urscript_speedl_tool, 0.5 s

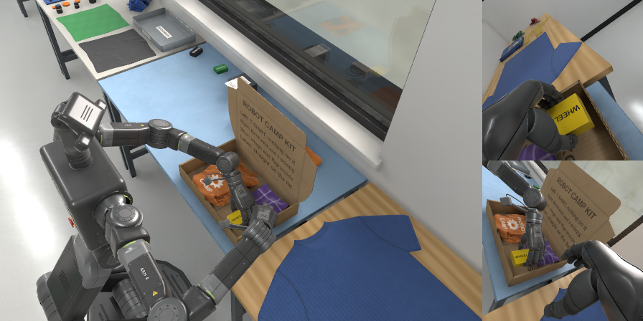R 55 1104 735, -5 97 22, 25 -20 95, 85, tips 15 -3 124, 21 97 125, 4 97 125, -12 97 122, -27 98 106. L 3 1301 903, -2 99 -13, -57 10 82, 55, tips 15 -11 124, 21 -81 125, 4 -82 125, -13 -82 121, -27 -77 109. Base. Camera 1385, 0 74 68, 100 -1 0

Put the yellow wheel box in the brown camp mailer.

speedl(in_tool([0.000, 0.000, 0.000, 0.00, 0.00, 0.00]), a=5) # right
rq_move(30) # right
set_thumb([0.000, 0.000, 0.000]) # right
set_index([0.000, 0.000, 0.000]) # right
set_middle([0.000, 0.000, 0.000]) # right
set_ring([0.000, 0.000, 0.000]) # right
set_little([0.000, 0.000, 0.000]) # right
speedl(in_tool([-0.008, 0.009, 0.089, 0.00, 0.00, 0.00]), a=5) # left
rq_move(149) # left
set_thumb([0.000, 0.000, 0.000]) # left
set_index([0.000, 0.000, 0.000]) # left
set_middle([0.000, 0.000, 0.000]) # left
set_ring([0.000, 0.000, 0.000]) # left
set_little([0.000, 0.000, 0.000]) # left
set_base([0.000, 0.000, 0.000])
